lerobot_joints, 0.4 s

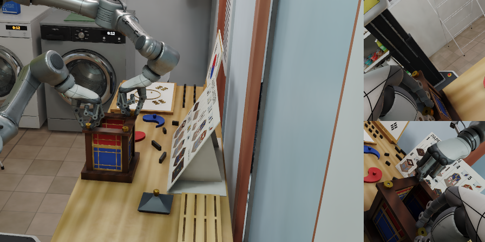R joints 29 34 -64 135 11 -91 58, 458 -48 197, 0 0 -100, 91 41 0, 10, tips 16 37 134, 26 64 135, 7 63 135, -11 47 60. L joints 71 27 -72 76 109 -102 -116, 580 73 198, 0 0 -100, 100 1 0, 10, tips 16 -37 134, 27 -63 136, 7 -63 136, -11 -47 61. Torso joints 851. Base. Camera 848 -1397 842, -6 91 -41, 100 9 4
{"right_j1.pos": 29.5, "right_j2.pos": 33.9, "right_j3.pos": -63.6, "right_j4.pos": 135.3, "right_j5.pos": 10.5, "right_j6.pos": -90.6, "right_j7.pos": 58.1, "right_grip.pos": 9, "right_thumb_x.pos": 16.4, "right_thumb_y.pos": 37.4, "right_thumb_z.pos": 133.5, "right_index_x.pos": 26.2, "right_index_y.pos": 63.5, "right_index_z.pos": 135.1, "right_middle_x.pos": 6.7, "right_middle_y.pos": 63.1, "right_middle_z.pos": 135.4, "right_ring_x.pos": -11.2, "right_ring_y.pos": 47.1, "right_ring_z.pos": 60.3, "left_j1.pos": 71.4, "left_j2.pos": 27.0, "left_j3.pos": -71.5, "left_j4.pos": 75.9, "left_j5.pos": 109.3, "left_j6.pos": -101.7, "left_j7.pos": -116.1, "left_grip.pos": 10, "left_thumb_x.pos": 16.3, "left_thumb_y.pos": -36.7, "left_thumb_z.pos": 134.0, "left_index_x.pos": 26.6, "left_index_y.pos": -63.4, "left_index_z.pos": 135.8, "left_middle_x.pos": 6.8, "left_middle_y.pos": -63.1, "left_middle_z.pos": 135.7, "left_ring_x.pos": -10.9, "left_ring_y.pos": -46.7, "left_ring_z.pos": 60.5, "t1.pos": 850.8, "forward.pos": 0.0, "left.pos": 0.0, "turn_left.pos": 0.0}

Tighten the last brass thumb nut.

{"right_j1.pos": 31.4, "right_j2.pos": 38.3, "right_j3.pos": -63.1, "right_j4.pos": 136.0, "right_j5.pos": 18.3, "right_j6.pos": -81.8, "right_j7.pos": 49.0, "right_grip.pos": 12, "right_thumb_x.pos": 16.3, "right_thumb_y.pos": 35.5, "right_thumb_z.pos": 133.6, "right_index_x.pos": 26.5, "right_index_y.pos": 65.8, "right_index_z.pos": 135.3, "right_middle_x.pos": 6.6, "right_middle_y.pos": 64.6, "right_middle_z.pos": 134.7, "right_ring_x.pos": -11.2, "right_ring_y.pos": 47.2, "right_ring_z.pos": 60.3, "left_j1.pos": 70.0, "left_j2.pos": 29.6, "left_j3.pos": -69.3, "left_j4.pos": 77.4, "left_j5.pos": 111.0, "left_j6.pos": -97.3, "left_j7.pos": -106.7, "left_grip.pos": 13, "left_thumb_x.pos": 16.2, "left_thumb_y.pos": -34.1, "left_thumb_z.pos": 133.6, "left_index_x.pos": 26.8, "left_index_y.pos": -65.5, "left_index_z.pos": 135.8, "left_middle_x.pos": 6.8, "left_middle_y.pos": -64.7, "left_middle_z.pos": 135.0, "left_ring_x.pos": -10.9, "left_ring_y.pos": -46.8, "left_ring_z.pos": 60.5, "t1.pos": 850.9, "forward.pos": -0.2, "left.pos": 0.0, "turn_left.pos": 0.0}
